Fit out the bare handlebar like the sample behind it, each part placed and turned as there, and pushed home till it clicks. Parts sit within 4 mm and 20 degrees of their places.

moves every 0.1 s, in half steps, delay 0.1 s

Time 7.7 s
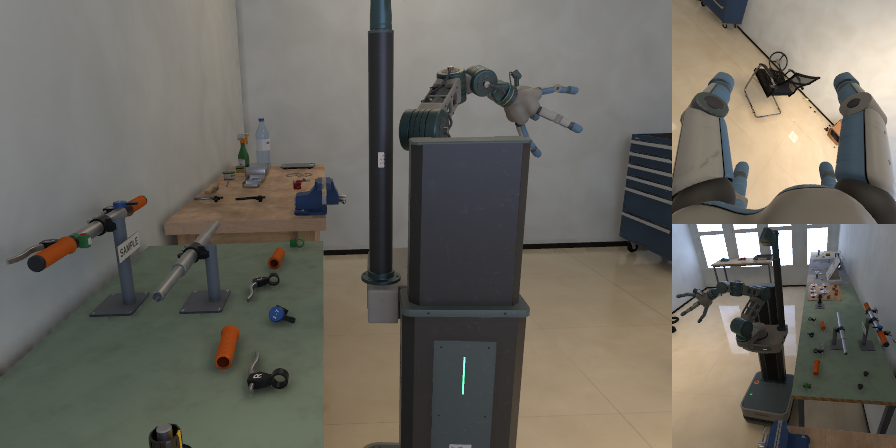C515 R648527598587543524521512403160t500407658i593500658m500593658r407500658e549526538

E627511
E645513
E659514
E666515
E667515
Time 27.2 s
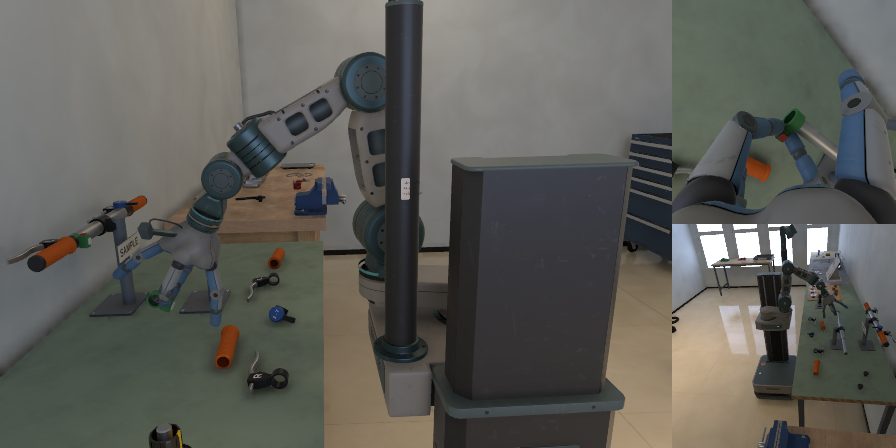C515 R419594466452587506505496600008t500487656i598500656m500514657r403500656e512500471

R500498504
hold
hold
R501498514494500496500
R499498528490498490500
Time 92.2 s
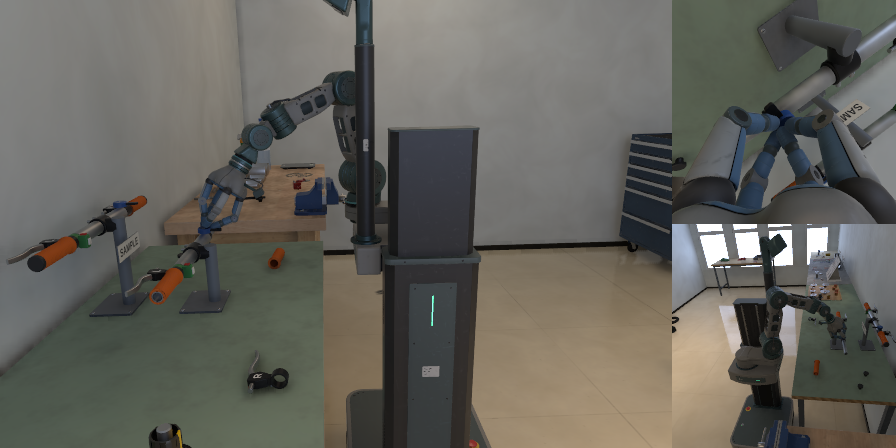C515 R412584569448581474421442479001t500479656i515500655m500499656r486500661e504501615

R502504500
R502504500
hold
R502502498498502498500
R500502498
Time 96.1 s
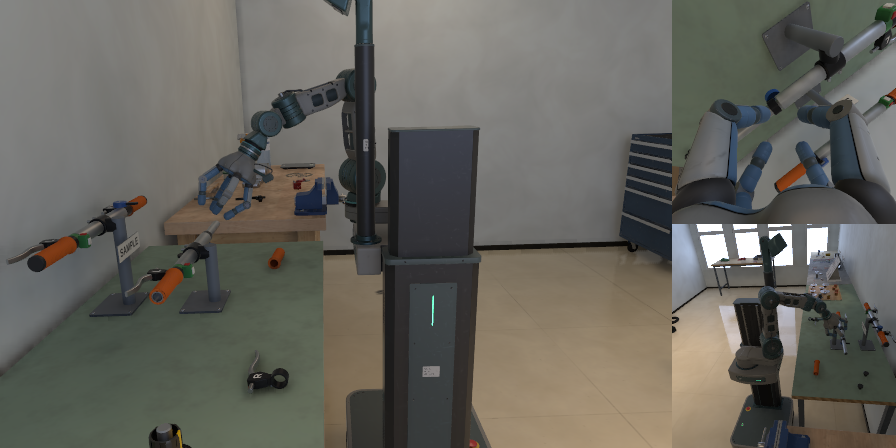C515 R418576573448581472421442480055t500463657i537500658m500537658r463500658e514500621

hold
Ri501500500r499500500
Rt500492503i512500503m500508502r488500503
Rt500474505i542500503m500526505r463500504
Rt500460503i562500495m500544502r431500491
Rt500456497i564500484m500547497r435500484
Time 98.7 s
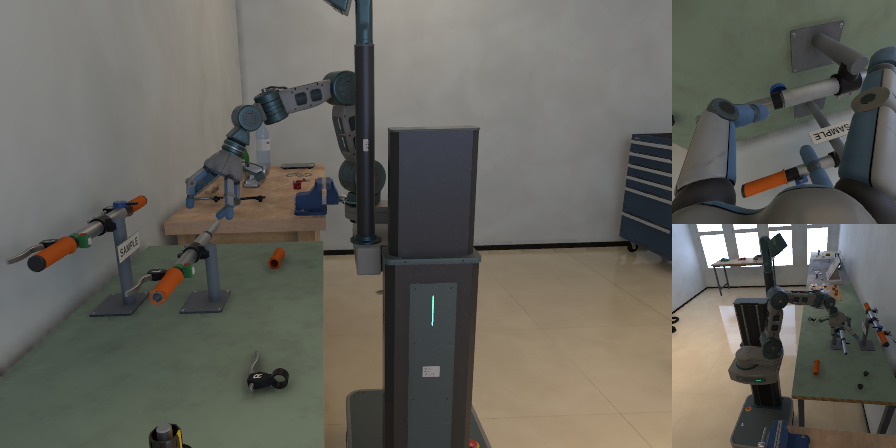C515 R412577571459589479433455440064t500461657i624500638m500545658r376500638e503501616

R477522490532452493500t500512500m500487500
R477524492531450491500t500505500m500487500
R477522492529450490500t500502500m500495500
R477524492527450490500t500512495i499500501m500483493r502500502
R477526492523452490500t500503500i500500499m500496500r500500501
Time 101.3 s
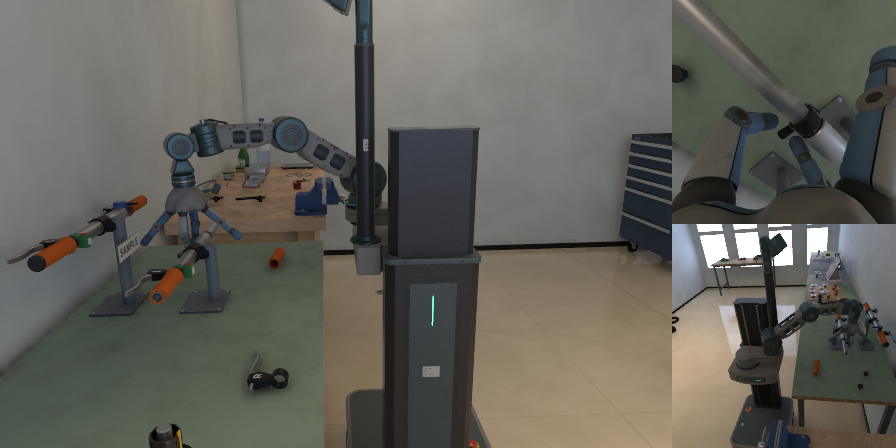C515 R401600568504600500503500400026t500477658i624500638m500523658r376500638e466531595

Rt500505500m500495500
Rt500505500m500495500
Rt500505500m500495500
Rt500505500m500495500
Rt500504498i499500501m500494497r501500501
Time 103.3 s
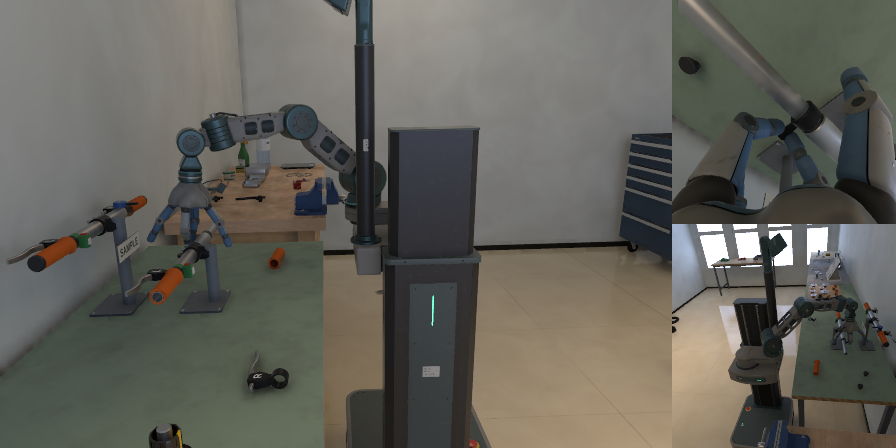C515 R400597568488599499503500400006t500488656i600500655m500514657r399500654e473522598

R502488500499500518500
R502486500499500518500
R502484500500500520500
R504486500500500520500i501500499r502500501
R504486500499500518500
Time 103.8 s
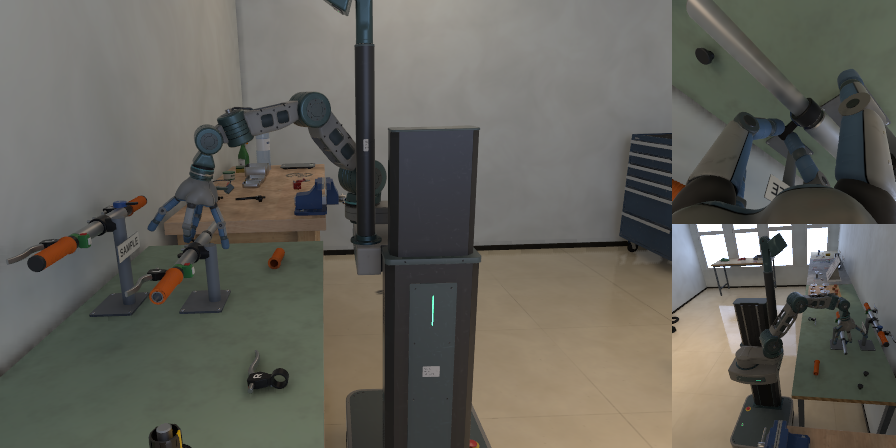C515 R400593568471596499503500400006t500488656i598500656m500513657r401500655e482514600

R504486502499500518500
R506488500499500518500i499500500
R508488499499500518500
R508488499499500518500
R508488501499500518500
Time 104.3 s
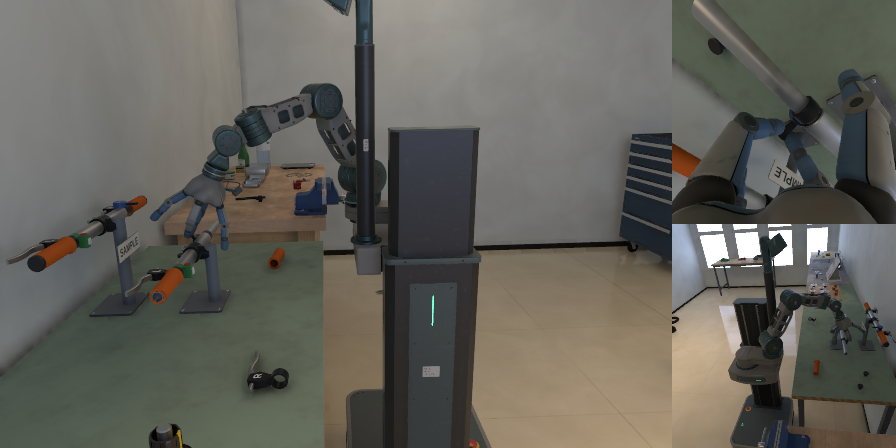C515 R401590568454589498503499400006t500488656i598500656m500514657r403500656e489509603

R510486501499500518500
R516482501501500512500
R522476502500500506500
R534474501500500500500
R544476502501500494500
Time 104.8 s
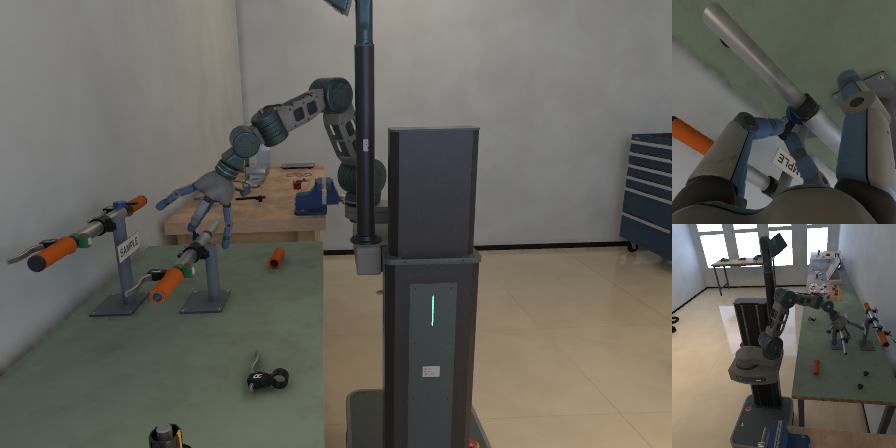C515 R404586568443582498503500400007t500488656i597500656m500513657r403500656e496506606

R552488500501500490500
R552500500501500490500
R548512502501500492500
R540520503501500492500
R526514502
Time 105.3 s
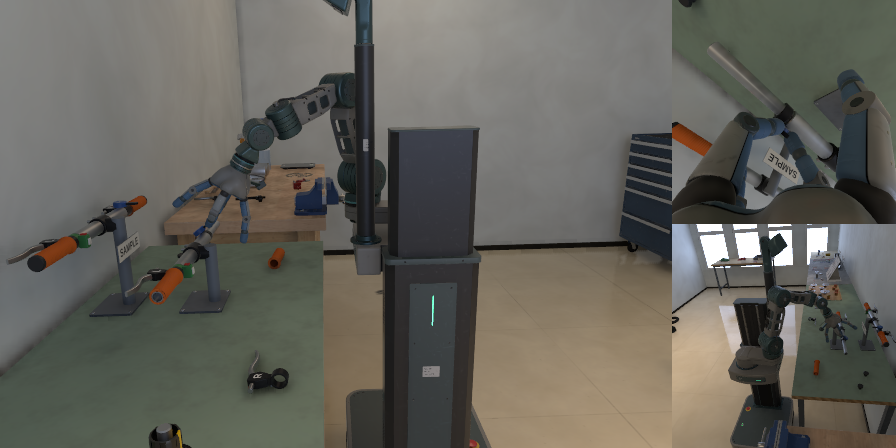C515 R416584568448585498503500400007t500487657i597500656m500513657r403500656e503503609

hold
hold
hold
R504500500t500509495m500485491
Rt500500499m500501500
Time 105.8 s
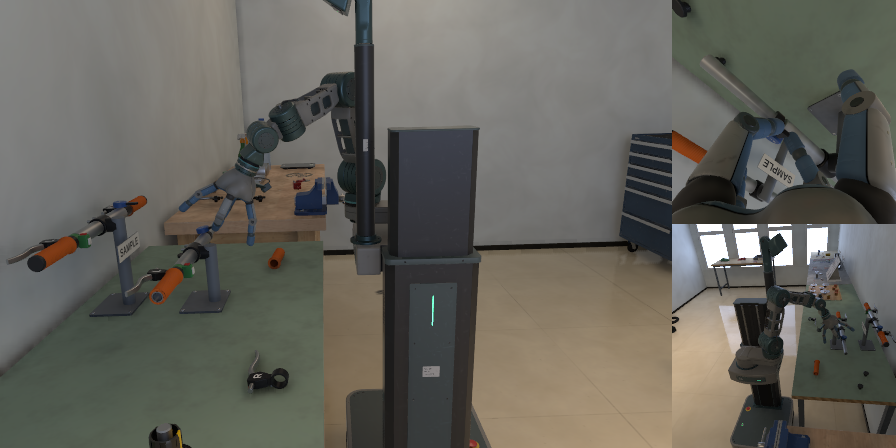C515 R419587569450586498503500400007t500487657i597500656m500513657r403500656e504502610

Rt500498500m500502500
Rt500496500m500504500
Rt500492500i508500496m500508500r492500496
Rt500492500i517500490m500508500r485500492
Ri518500489m500505500r485500491
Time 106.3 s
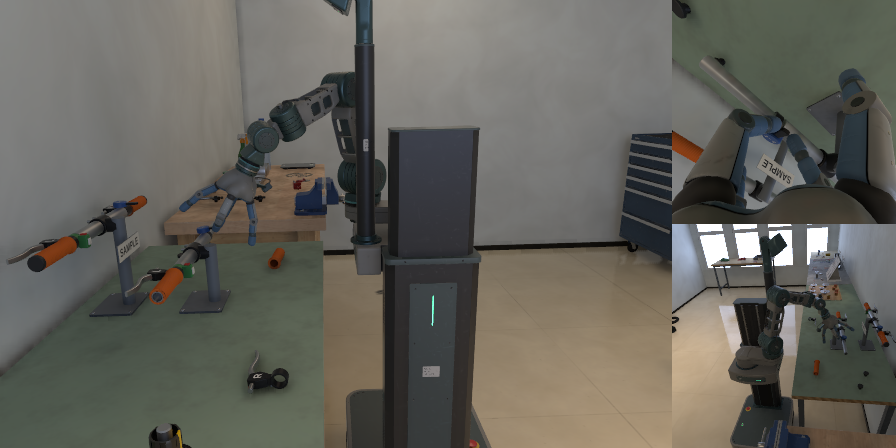C515 R420587568450587498503500400021t500480657i601500654m500520657r399500654e504502610

Ri517500489r486500490
Ri512500491r487500490
Ri508500494
Rr494500495
Ri502500498r496500497
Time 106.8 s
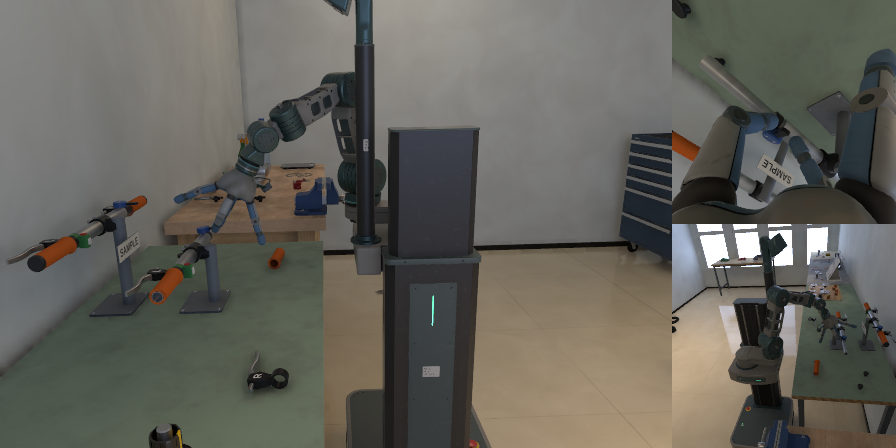C515 R420587568450587498503500400027t500476657i622500640m500523657r379500641e504502610

hold
R506490500i501500499
R516472501
R522460500
R524460500
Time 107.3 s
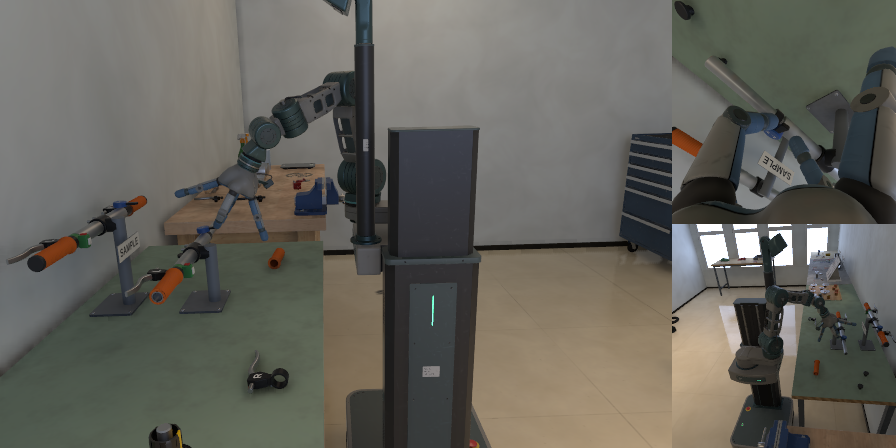C515 R422583568450587498503500400027t500476657i624500639m500523657r376500638e505502611

R518470501
hold
hold
hold
hold
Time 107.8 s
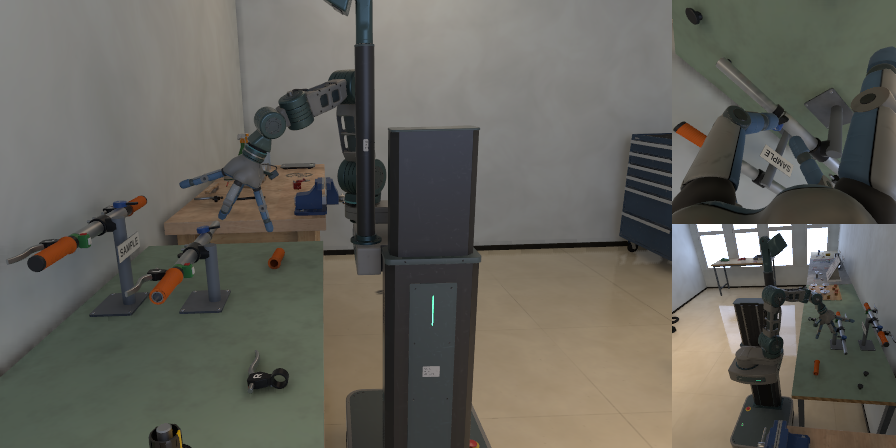C515 R425578569450587498503500400027t500476657i624500638m500523657r376500638e509501613

Rt500497502i499500501m500504502r501500501
Rt500480506i492500507m500521506r508500507
Rt500455506i481500513m500545506r519500513
Rt500445500i474500516m500560500r526500516
Rt500452494i477500513m500551495r523500513
Ri486500507m500531493
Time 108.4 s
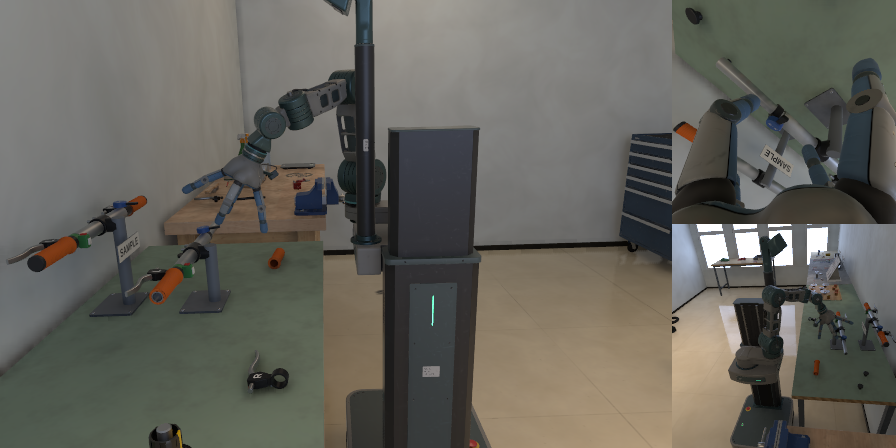C515 R425578569450587498503500400109t500434664i607500651m500563664r392500650e509501613

hold
hold
hold
R498500500498502498500t500512500i488500500m500489500r512500500
R496502500496504496500m500488500r512500500
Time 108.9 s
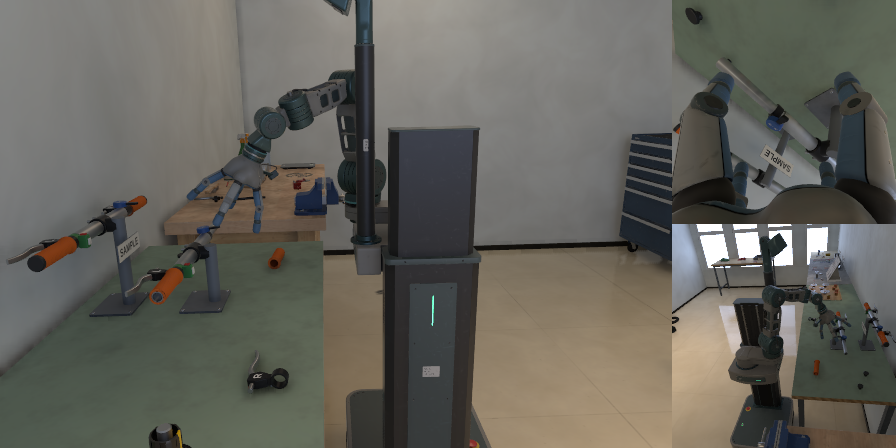C515 R425578569450587498503500400160t500407657i594500657m500593657r406500658e509501613

R496502500496504496500t500511500i489500500m500489500r511500500
R496502500498504498500t500511499i489500499m500490499r510500499
R496502500498504498500t500511500i489500500m500489500r510500500
R496502500496504498500t500511500i489500500m500489500r510500500
R496502500496504496500t500512500i488500500m500488500r511500500
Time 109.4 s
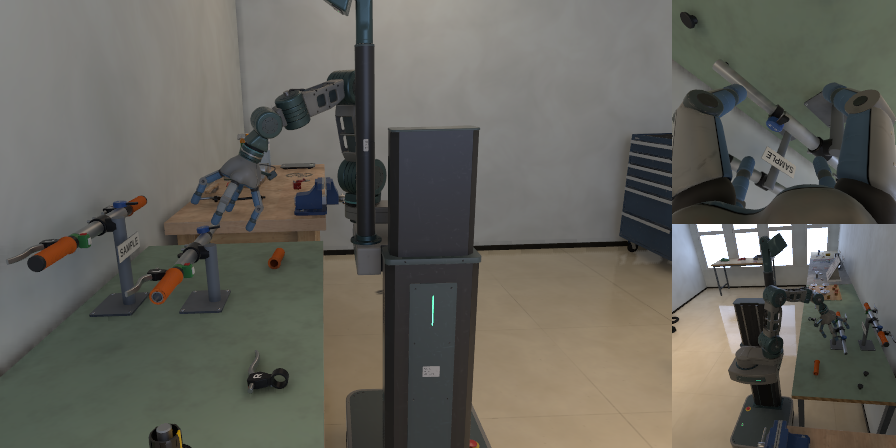C515 R424579568452588498499497400130t500427657i575500658m500576658r424500658e508501613

R496504500494506497500t500512500i488500500m500489500r511500500
R488508499487516491500t500511500i489500500m500489500r511500500
R480512502481526484500t500512500i488500500m500489500r511500500
R476514500476532478500t500512500i488500500m500488500r511500500
R476514500476534476500t500512500i488500500m500488500r511500500
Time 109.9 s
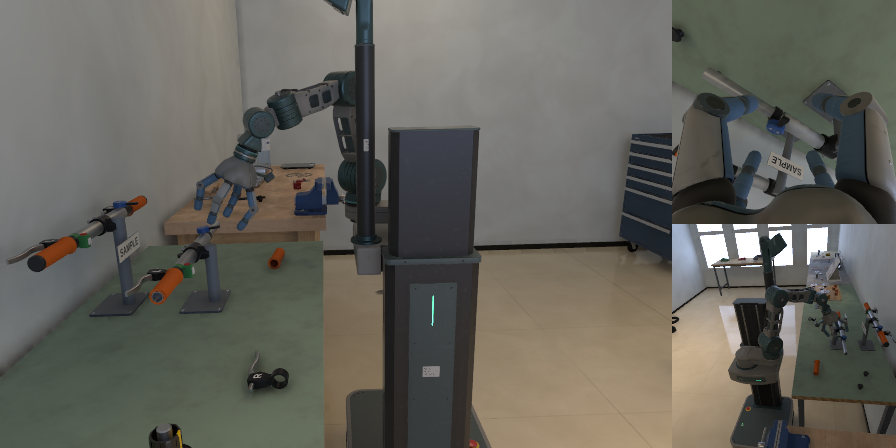C515 R421580568458591494487488402095t500445658i559500658m500559658r440500658e504502612

R478512502478536476500t500511500i488500500m500488500r512500500
R478512502478536476500t500506500i489500500m500488500r512500500
R478512500480534476500t500503500i494500500m500494500r506500500
R478514500482534475500t500501500i496500500m500495500r506500500
R478516500484534475500t500505499i493500498m500494498r507500498
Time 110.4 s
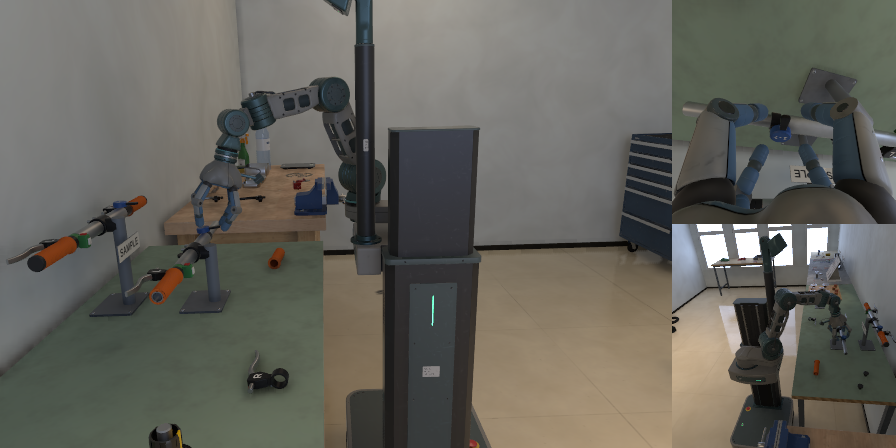C515 R415584568476596486452476416065t500459658i543500658m500543658r456500658e493506612

R478514502484532477500t500501500i499500500m500498500r503500500
R480512502488526481500r501500500
R484510501491520487500t500498500
R492506499495510492500i501500500
hold
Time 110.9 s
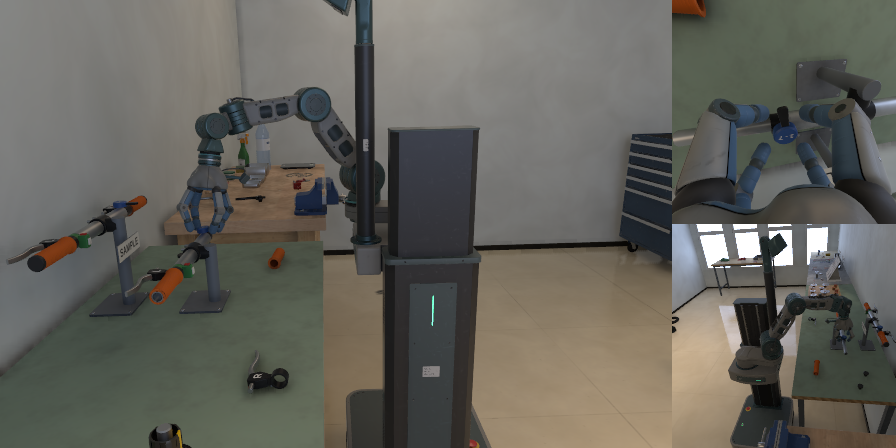C515 R410588568490597479427479435061t500460658i540500658m500540658r460500658e481512611

hold
Rt500505500i495500500m500494500r505500500
R500500500498502500500
Ri495500500m500494500r506500500
Rt500505500i495500500m500494500r505500500
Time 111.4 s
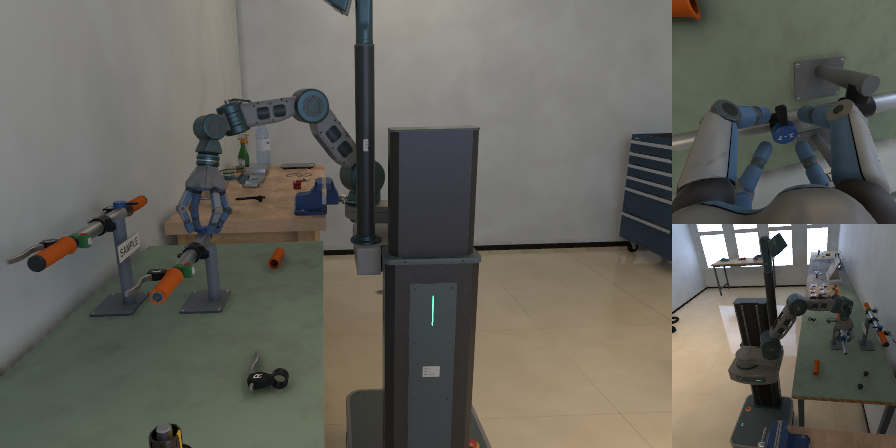C515 R410588568490597478426478437052t500464657i537500657m500536658r463500658e480513612

Ri495500500m500494500r505500500
Rt500504500i495500500m500494500r505500500
Rt500505500i495500500m500494500r505500500
Ri495500500m500494500r505500500
Rt500505500i495500500m500494500r505500500
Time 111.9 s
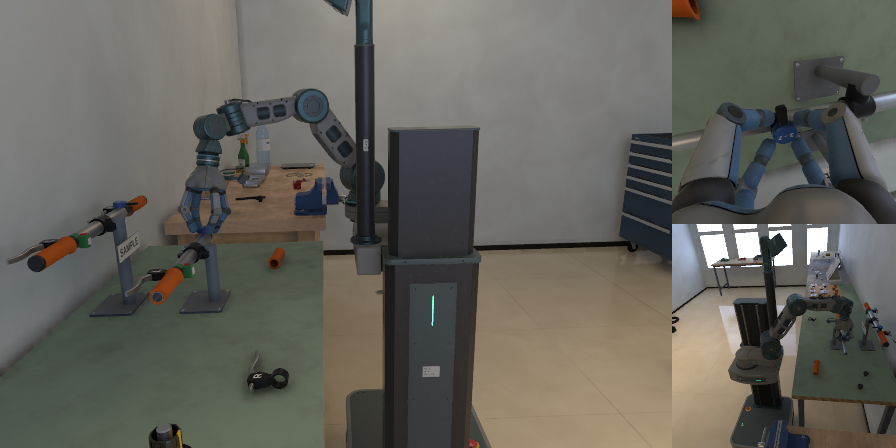C515 R410588568490597478426478437037t500471657i530500657m500527658r471500658e480513612

Rt500505500i495500500m500497500r505500500
Rt500499500i495500500m500500499r505500500
Rt500499500i499500500r506500500
Rt500509497i488500495m500485494r512500495
Rt500526487i464500478m500462477r535500477
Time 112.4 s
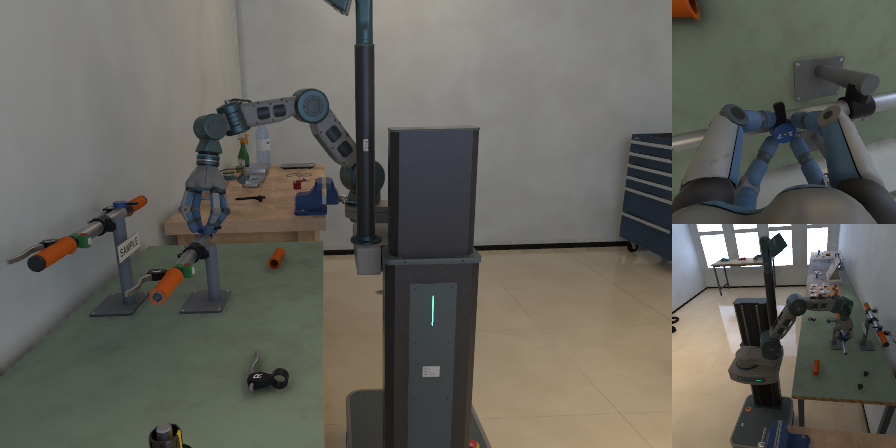C515 R410588568490597478426478437033t500472658i526500658m500525657r476500658e480513612

Rt500531481i455500467m500455467r544500466
Ri457500469m500457469r542500468
Rt500530482
Rt500529483m500457468
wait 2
R502500502499500508500
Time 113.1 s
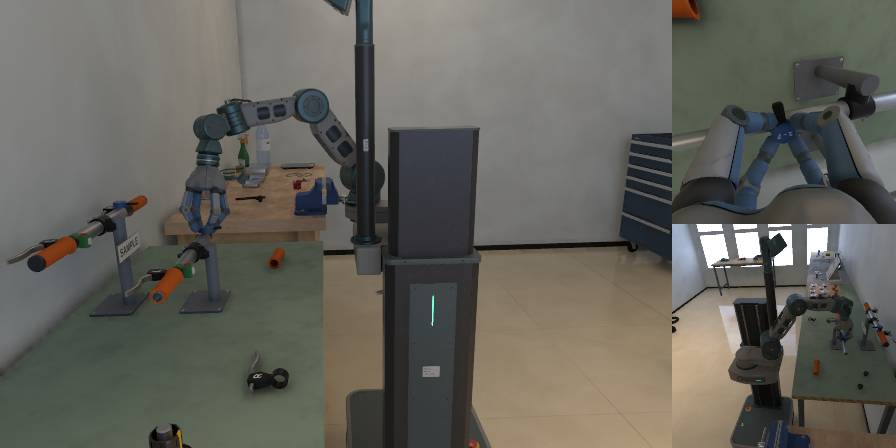C515 R410588568490597478426478437027t500476656i524500657m500522657r478500657e480513612

R506500503497502516500
R508502503496502524500t500532480i453500463m500453462r546500462
R510502503496502528500
R508502497498500522500
R505500488499500512500
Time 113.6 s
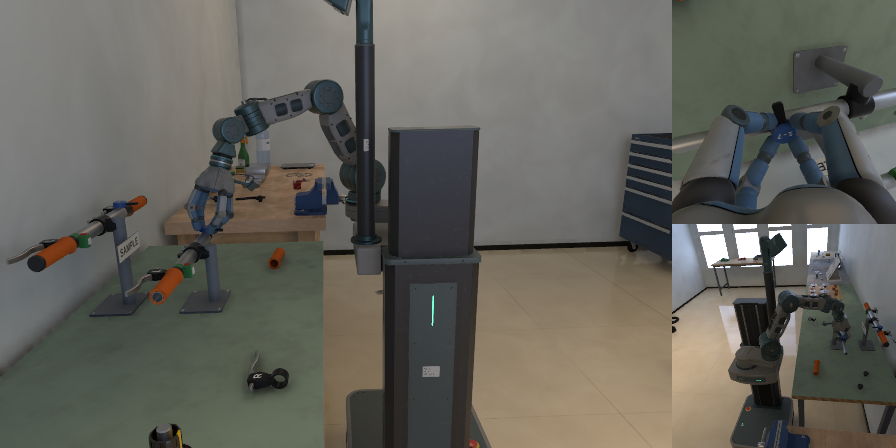C515 R412588569472593476430463438027t500476656i524500657m500522657r478500657e490507615

R502500472
R503500462t500535476i450500456m500449455r549500456
R502500452t500537474i448500453m500448452r551500452
R503500442498496502500t500539472i447500450m500447449r552500449
R503500442
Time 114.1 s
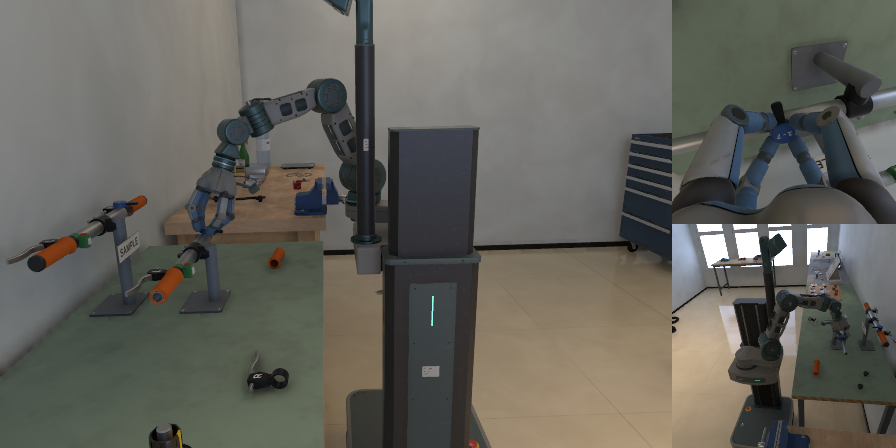C515 R412588566469593479429463440026t500475656i523500657m500521656r478500657e492506613

R503500446r553500449
R503500464
R503500484
R501500492496494500500
R502500498
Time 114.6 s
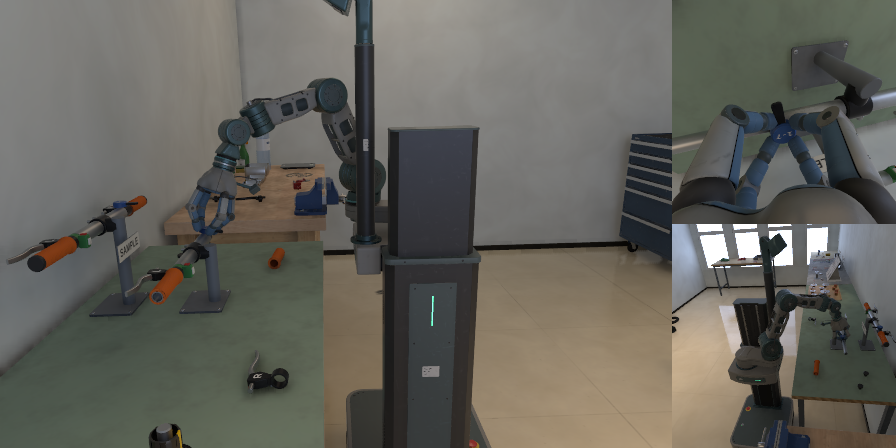C515 R412588567469592478431462439026t500476656i523500657m500521656r478500657e493506613

R502500496
R502500496498498500500
R502500496e502498494
R502500496
R500500498
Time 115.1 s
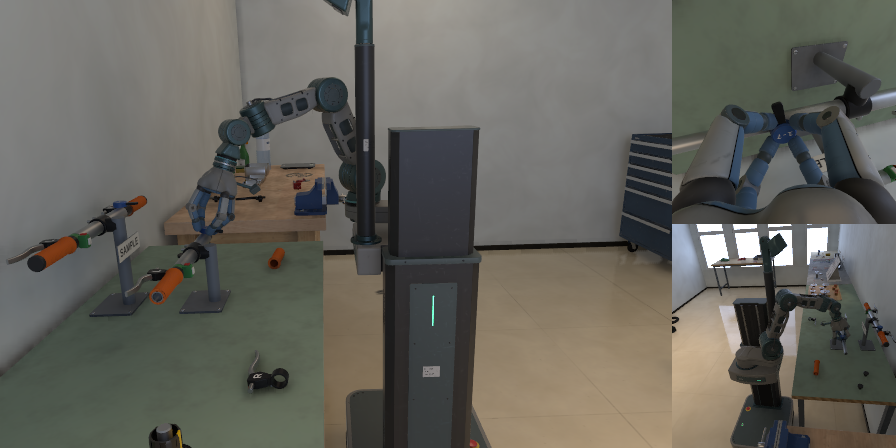C515 R412588567469592477431461439026t500476656i523500657m500521656r478500657e493506613

hold
Rt500537475i449500454m500448453r551500453
R500500504t500533479i454500462m500453461r547500461
R501500508t500528484i459500470m500458469r541500469
R501500510t500523488i465500477m500464477r535500477
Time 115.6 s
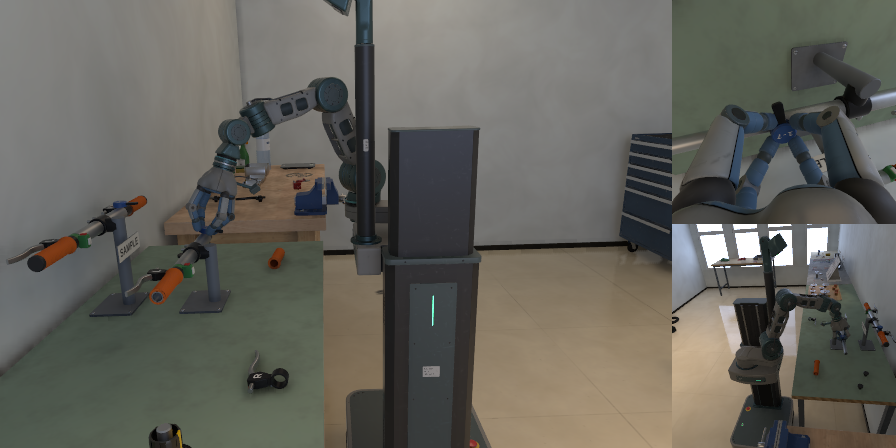C515 R412588567469592477431461439027t500476656i523500657m500522657r478500657e493506613

R501500512t500518492i473500484m500471484r527500484
Rt500513495i480500489m500478489r520500489
Rt500511496i482500491m500480490r517500491
Rt500510496i483500492m500482491r516500492
Rt500509497i484500493m500483492r514500493
Rt500507498i488500495m500487495r511500495
R500500506500500500500t500502499i496500498m500495498r504500498
R500500502t500499500i501500500m500501500r499500500
